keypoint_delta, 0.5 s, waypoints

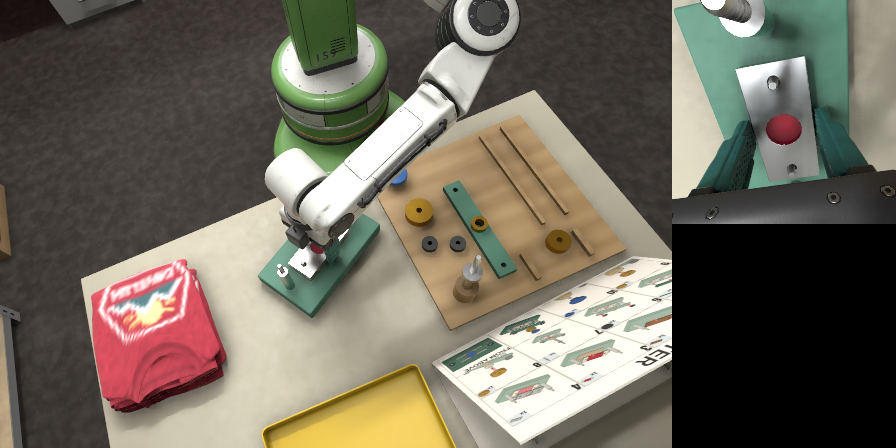R -116 808 368, 0 100 0, 80 0 -60, 58. Base. Camera 1660, -9 89 45, 99 10 0

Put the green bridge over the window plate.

R508479501493500502506500498 B500500500
